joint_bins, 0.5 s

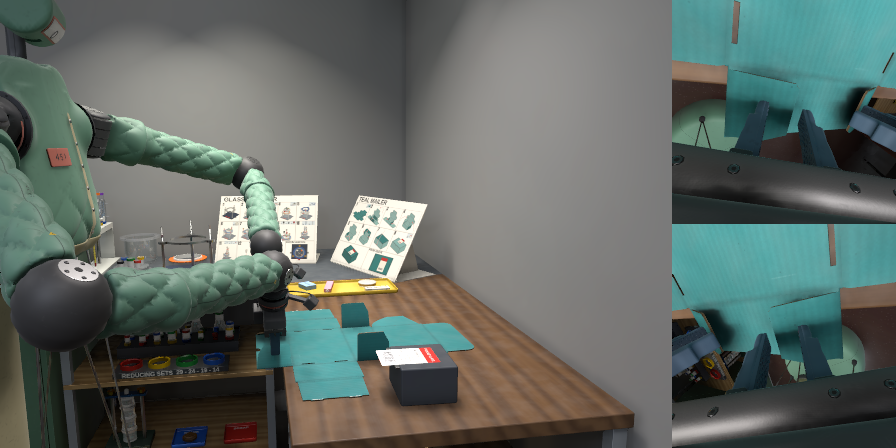R joints 56 43 -82 112 73 -64 56, 625 -55 38, -6 39 -92, 16 -90 -40, 31. L joints 71 46 -104 119 61 -50 89, 605 66 37, 10 -38 -92, 14 -91 40, 33. Torso joints 765. Base. Camera 790 -1261 503, -2 99 -15, 100 1 -2

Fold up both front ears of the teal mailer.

144 135 118 142 99 99 149 98 133 131 120 155 58 68 170 98 127 128 128 128
